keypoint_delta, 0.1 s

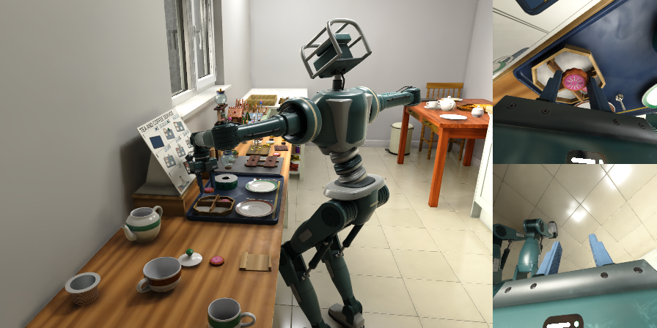R 542 539 1936, 0 100 0, 69 0 73, 49. L -173 592 1417, 14 98 -16, 79 -1 61, 45. Base. Camera 1411, -1 33 95, 100 2 0

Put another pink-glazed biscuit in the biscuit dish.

R500500500 L499508496496500494502500501 B500500500
